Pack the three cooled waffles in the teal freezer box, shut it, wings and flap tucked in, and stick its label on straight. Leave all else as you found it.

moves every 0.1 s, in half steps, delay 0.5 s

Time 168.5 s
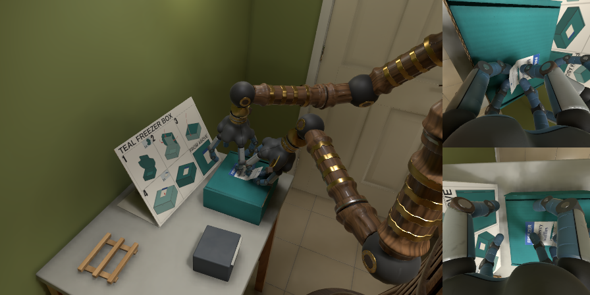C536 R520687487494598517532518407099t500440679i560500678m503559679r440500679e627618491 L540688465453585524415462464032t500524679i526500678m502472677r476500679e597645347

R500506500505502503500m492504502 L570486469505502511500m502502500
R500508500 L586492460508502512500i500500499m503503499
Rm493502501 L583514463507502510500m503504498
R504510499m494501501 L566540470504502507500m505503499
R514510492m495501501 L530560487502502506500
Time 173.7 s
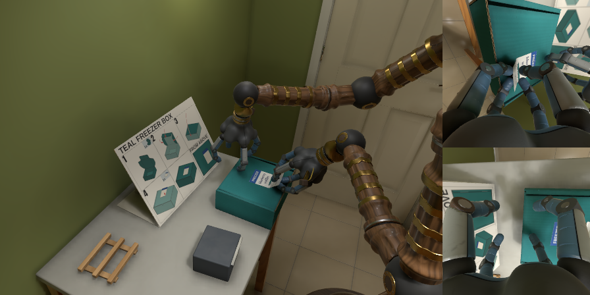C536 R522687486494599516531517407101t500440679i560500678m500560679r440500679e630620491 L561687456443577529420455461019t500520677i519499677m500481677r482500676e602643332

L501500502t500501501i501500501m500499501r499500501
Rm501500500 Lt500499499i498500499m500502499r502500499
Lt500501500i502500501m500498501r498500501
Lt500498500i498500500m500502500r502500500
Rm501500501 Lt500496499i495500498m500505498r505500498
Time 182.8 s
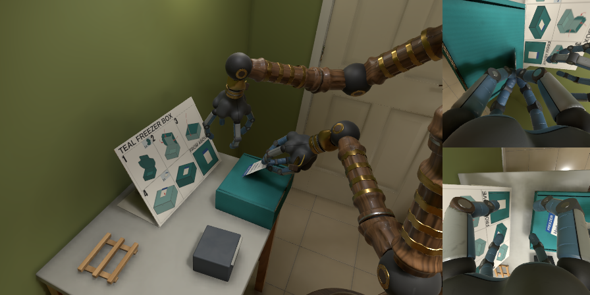C536 R515665492493598519532521407100t500440679i560500678m500559679r440500679e623612496 L550675464434566535426447459003t500511679i511499679m500488679r488500679e601644336

R509530495 L498510501491500484500t499492496i489500494m500511494r509498495
R505528496 L500504500t499492495i488500493m500512493r510498495
R505522496 Lt499493496i489500494m500511494r508498496
Rm500502501 Lt499492495i488500493m500512493r510498495
Rm500504502 Lt499493496i489500494m500511494r508498496
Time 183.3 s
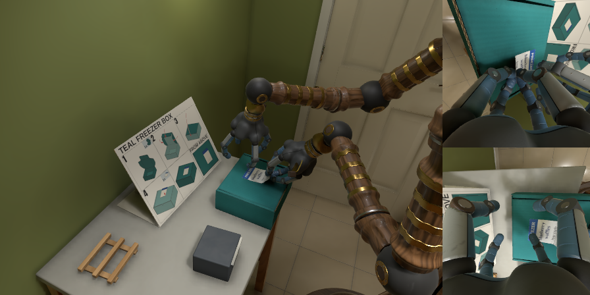C536 R531681485493598519531521407100t500440679i560500678m500559679r440500679e638624491 L555686462446579529418457463002t500511679i511499679m499488679r488500679e601644339

Rm501506502 Lt499494497i491500495m500509495r507499496
Rm501507503 Lt499493496i490500494m500510494r508499496
Rm501507503 Lt499496498i495500497m500505497r504499498
Rm501508503 Lt500500499i499500500m500501500r500499500
Lt500501500i501500500m500499500r499500500
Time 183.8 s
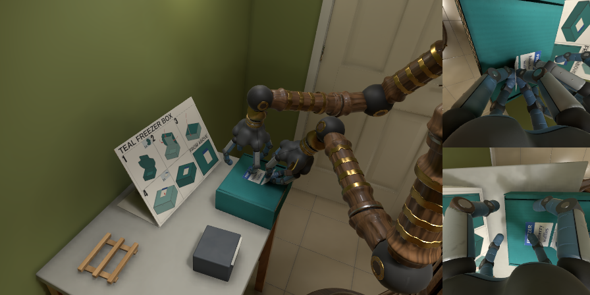C536 R533688483494598517530518407096t500440679i560500678m499556677r440500679e640625489 L555688462453585525414462465002t500510679i511499679m499488679r488499679e600644342

Rm501509503 L498500501t500502500i502500500m500499500r498500500
Rm502510504 Lt500502500i502500500m500498500r498500500
Lt500503500i503500500m500498500r497500500
Rm502511504 Lt500508500i510501500m500493499r491500499
Lt500510500i515501500m500491499r490500499
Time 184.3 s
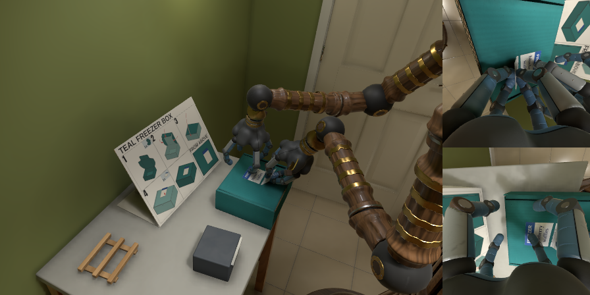C536 R533688484494598516530517406097t500440679i560500678m499556677r440500679e640625489 L555688462453585525414462465004t500511679i511499679m500488679r488500679e600644342

Rm502512503 Li516502501r492500500
Rm502512503 Li514504501
Li512505502
Rm502511503 Li510506503
Li508507503
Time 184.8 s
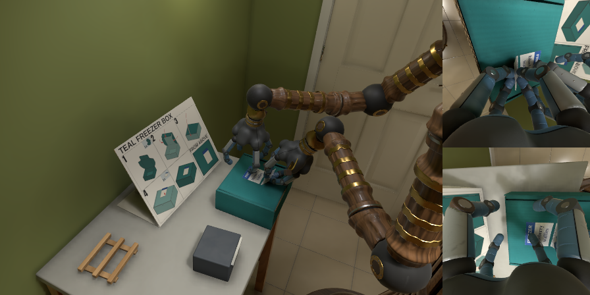C536 R533687484494599516530517406097t500440679i560500678m500557678r440500679e640625489 L554688462453585525414462465010t500515679i513498678m500485680r485500679e600644343

Rm501511503 L500496494i507507504
Li507507504
Rm501512503 Li506507504
L501498496i499501501
L501498498i497498500
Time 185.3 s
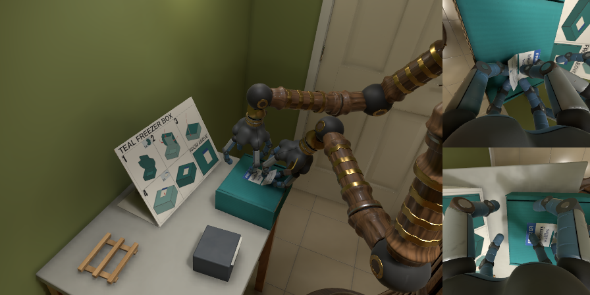C536 R533687484494599516530517406100t500440679i560500678m500559679r440500679e640625489 L554688463453585525414462465028t500524679i525497677m500476679r476500679e600644343

Li496497499
Rm501513503 L504496499i496497499
L507496496i496498499
L511498495
L512498492
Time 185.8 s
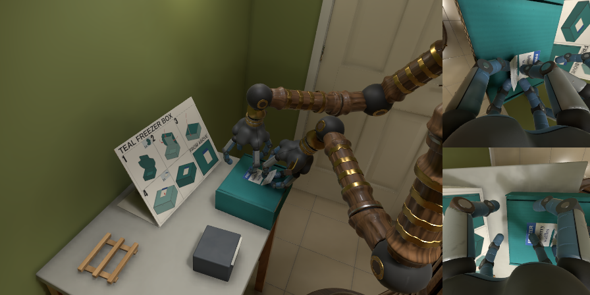C536 R533687484494599516530517406099t500440679i560500678m500559679r440500679e639625489 L554688462453585525414462465028t500524679i530504680m500476679r476500679e600644342

Rm500514503 L514498492
L516498491
L516498491
L511498495
L505498496
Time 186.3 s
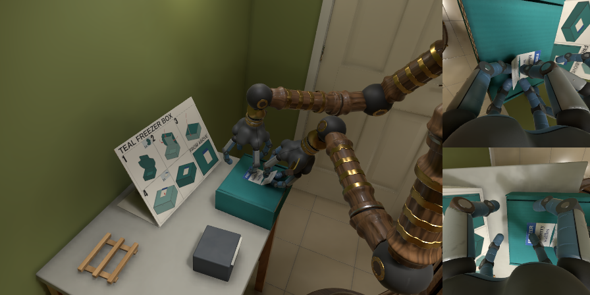C536 R533687484494599516530517406099t500440679i560500678m500559679r440500679e639625489 L556687461453585524414462465028t500524679i524500679m500476679r476500679e600644342

hold
hold
Rm500514502
L513496488502500501500
L537490470504498505500
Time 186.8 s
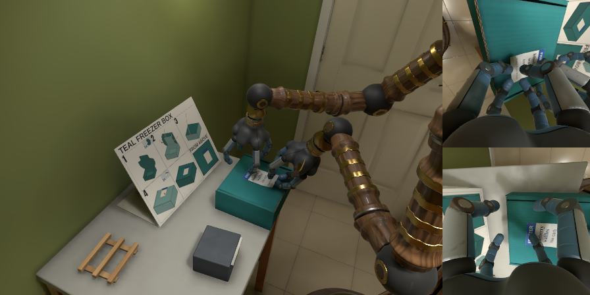C536 R533687484494599516530517406100t500440679i560500678m500559679r440500679e639625489 L559687459453585525414462465028t500524679i524500679m500476679r476500679e601644339

L560490451505498511500
L574496440506498513500
L563518446505500511500
L535548464505500511500
R501512496 L507566483503500510500
R501510496506500500500m501515503 L491562498501500504500
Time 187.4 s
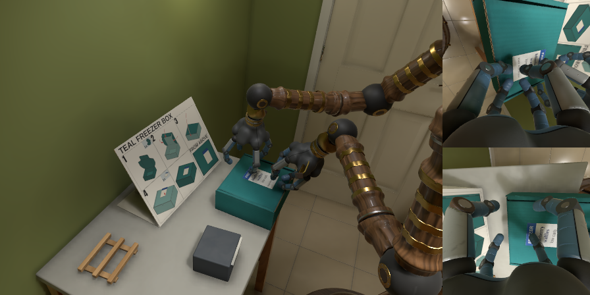C536 R533687484494599516530517406100t500440679i560500678m500560679r440500679e639625489 L563686456452584525415462464028t500524679i524500679m500476679r476500679e602643335

R505508494 L487542504
R512508490 L494518502
R517510487
R521510485504500501500
R517510489
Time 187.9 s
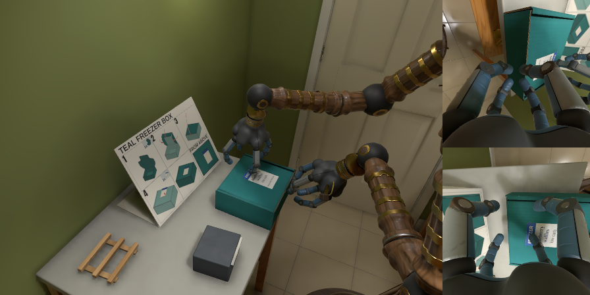C536 R533687484494598516530517406100t500440679i560500678m500559678r440500679e639625489 L575694445443577529420455462028t500524679i524500679m500476679r476500679e605641321

hold
Rm504517502 L500500500
R505510496
Rm505517502
R512510492m505517502
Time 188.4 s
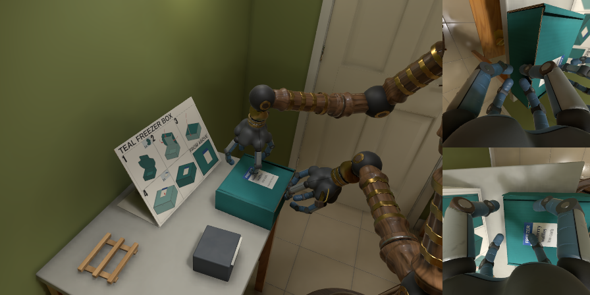C536 R535687483494598517530518406099t500440679i560500678m498558679r440500679e642627488 L573699446443577529419455462027t500524679i524500679m500476679r476500679e604641322

R525510486m506517502
R534510481
R536510481
R534512481m506515502
R535512483
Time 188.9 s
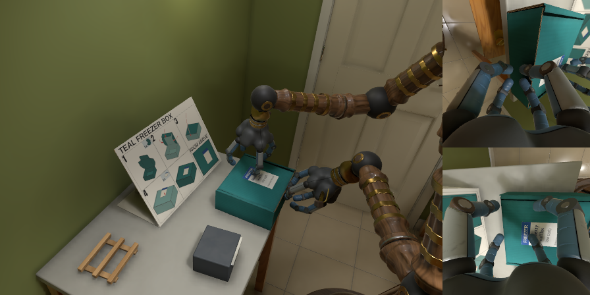C536 R536687482494598517530518406099t500440679i560500678m498559679r440500679e642627488 L573699446443577529419455462027t500524679i524500679m500476679r476500679e604641322

R536512481
R536512481
R536512481
R534510481m506514502
R527510486
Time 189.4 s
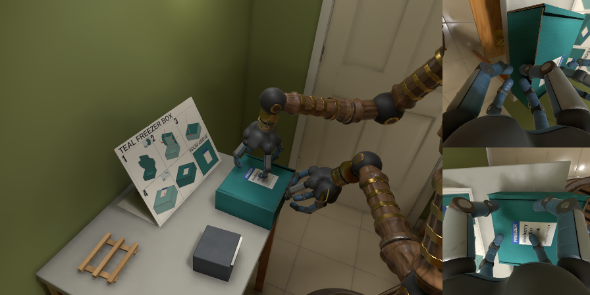C536 R543687479493598517529518406102t500440679i560500678m499561679r440500679e649631484 L573699446443577529419455462027t500524679i524500679m500476679r476500679e604641322

R516510491m506514502
hold
hold
Rm506513502
R502492499
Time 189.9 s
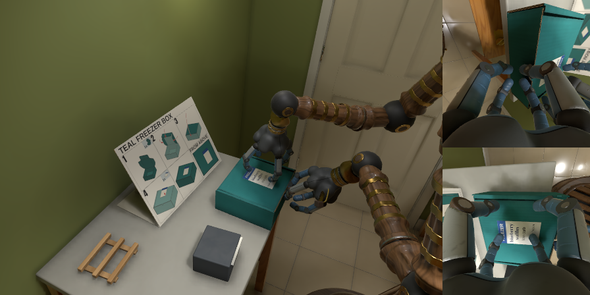C536 R551687475493598517529518406101t500440679i560500678m499561679r440500679e657635479 L573699446443577529419455462027t500524679i524500679m500476679r476500679e604641322

R503462503
R499434519m501505500
R498420542m496491498
R499420559m495488498 L492500502
R497424566 L478500511
